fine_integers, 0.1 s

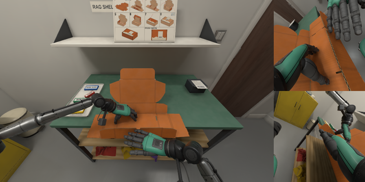R 288 -29 827, 12 30 -95, 36 88 32, 28, tips 55 104 75, 26 141 100, 5 154 102, -18 143 101, -38 123 85. L 446 68 835, 5 -2 -100, -20 98 -3, 96, tips 15 12 122, 21 -106 124, 4 -107 125, -12 -107 121, -28 -105 102. Base. Head 0 33. Camera 135 0 1321, 78 0 -63, 0 -100 0
28840,-2884,82693,5830,29866,4954,2837,5549,10391,7461,2636,14097,10024,456,15360,10229,-1771,14265,10052,-3779,12253,8513,44628,6754,83470,-3052,30792,-340,9600,1488,1200,12230,2083,-10608,12389,374,-10733,12503,-1211,-10670,12127,-2801,-10456,10210,0,0,0,3,5743

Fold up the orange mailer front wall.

30604,-3302,82564,5988,30238,3638,2863,5499,10364,7435,2668,14317,9724,455,15361,10233,-1808,14539,9663,-4362,12718,7866,44449,6890,82117,-3053,30957,-72,8844,1709,697,12329,2077,-10603,12391,437,-10653,12563,-1205,-10654,12131,-2790,-10437,10204,7,-2,1,7,5741
